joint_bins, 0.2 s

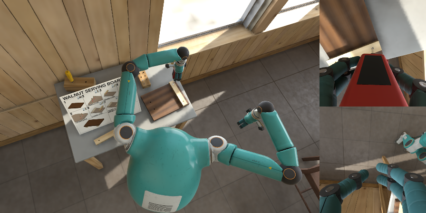R joints 92 140 -53 132 125 -88 -106, 276 -414 236, 1 0 -100, -62 78 -1, 13, tips 0 -16 145, 12 14 146, -12 14 146. L joints 127 39 -81 76 -77 90 78, 555 3 176, 2 -1 -100, 98 22 1, 35, tips 0 26 145, 12 -26 146, -12 -26 146. Torso joints 375. Base. Camera -177 120 1359, 39 -3 -92, 14 -99 9

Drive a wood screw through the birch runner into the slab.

128 128 128 128 128 128 128 26 128 128 128 128 128 128 128 128 128 128 128 128 129 128 128 128 41 128 128 128 128 128 128 128 128 128 128 128 128 128
